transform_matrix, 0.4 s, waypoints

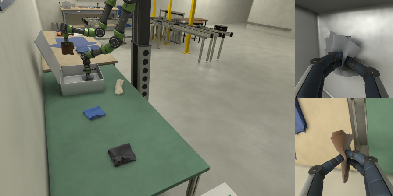R 532 -506 275, -4 -34 -94, 10 93 -34, 0, tips 0 -8 142, 12 9 145, -12 10 145. L 420 -88 32, -5 -50 -86, 8 86 -50, 0, tips 0 9 142, 12 -9 145, -12 -8 144. Base. Camera 683 1682 817, -41 -76 -51, -89 45 4
right matrix: -0.994 0.104 -0.036 0.532 0.110 0.934 -0.341 -0.506 -0.002 -0.342 -0.940 0.275; gripper: 0.000; thumb: 0.000 -0.008 0.142; index: 0.012 0.009 0.145; middle: -0.012 0.010 0.145
left matrix: -0.995 0.080 -0.051 0.420 0.095 0.861 -0.500 -0.088 0.004 -0.502 -0.865 0.032; gripper: 0.000; thumb: 0.000 0.009 0.142; index: 0.012 -0.009 0.145; middle: -0.012 -0.008 0.144
base: 0.000 0.000 0.000

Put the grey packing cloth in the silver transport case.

right matrix: -0.994 0.104 -0.036 0.532 0.110 0.934 -0.341 -0.506 -0.002 -0.343 -0.939 0.275; thumb: 0.000 0.005 0.136; index: 0.012 -0.003 0.140; middle: -0.012 -0.002 0.140
left matrix: -0.995 0.081 -0.050 0.423 0.095 0.849 -0.520 -0.067 0.000 -0.522 -0.853 0.033; thumb: 0.000 -0.005 0.136; index: 0.012 0.002 0.140; middle: -0.012 0.002 0.140
